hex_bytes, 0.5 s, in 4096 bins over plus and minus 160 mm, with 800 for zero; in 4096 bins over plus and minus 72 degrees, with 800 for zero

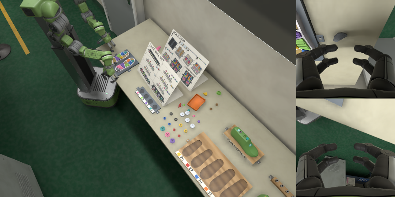R -432 1526 1013, -11 98 -17, 84 0 -55, 36, tips 18 -26 131, 18 26 131, -18 26 130, -18 -26 131. L -458 1537 1400, 17 98 13, -58 0 82, 36, tips 18 26 131, 18 -26 131, -18 -26 131, -18 26 131. Base. Camera 1593, -7 88 48, 100 8 0

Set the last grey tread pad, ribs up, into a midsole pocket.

800800800800800800B6D80080080080080080080080080080080080082270D8008A880CADAC098007E47FC80082180780081980A8007E780A800800800
